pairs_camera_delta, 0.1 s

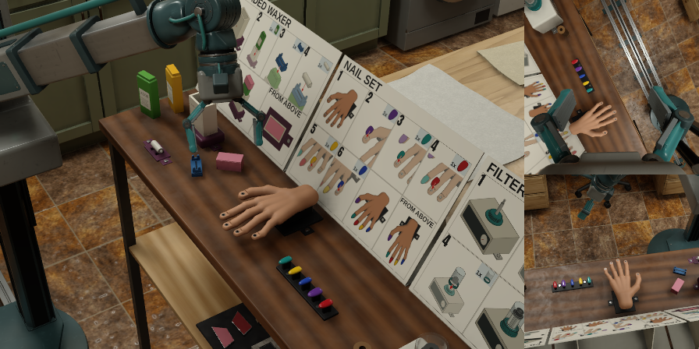R -60 -44 1361, 8 97 23, -99 10 -9, 96. Camera 1145, -1 -79 -62

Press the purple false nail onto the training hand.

grip=-40
